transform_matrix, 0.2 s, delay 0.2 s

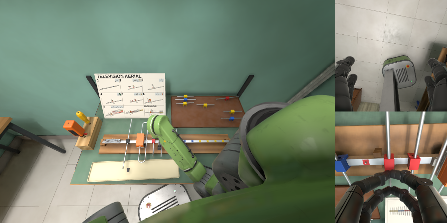R 403 -131 76, 25 -11 -96, 41 91 1, 0, tips 16 -5 146, 18 4 143, -18 5 146, -18 -5 146. L 19 541 134, 0 0 -100, 96 -28 0, 126, tips 18 74 147, 18 -74 147, -18 -74 147, -18 74 147. Base. Head -25 55. Camera 96 -29 771, 52 -24 -82, -42 -91 0
right matrix: -0.874 0.415 0.254 0.403 0.401 0.910 -0.108 -0.131 -0.275 0.008 -0.961 0.076; gripper: 0.000; thumb: 0.016 -0.005 0.146; index: 0.018 0.004 0.143; middle: -0.018 0.005 0.146; ring: -0.018 -0.005 0.146
left matrix: 0.281 0.960 0.000 0.019 0.960 -0.281 0.003 0.541 0.003 -0.001 -1.000 0.134; gripper: 0.126; thumb: 0.018 0.074 0.147; index: 0.018 -0.074 0.147; middle: -0.018 -0.074 0.147; ring: -0.018 0.074 0.147
base: 0.000 0.000 0.000
head: -0.436 0.961

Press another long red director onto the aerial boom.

right matrix: -0.874 0.415 0.254 0.403 0.401 0.910 -0.108 -0.131 -0.276 0.007 -0.961 0.077; thumb: 0.019 0.013 0.137; index: 0.018 -0.016 0.133; middle: -0.018 -0.019 0.133; ring: -0.018 0.019 0.132
left matrix: 0.281 0.960 0.000 0.019 0.960 -0.281 0.004 0.541 0.003 -0.001 -1.000 0.134
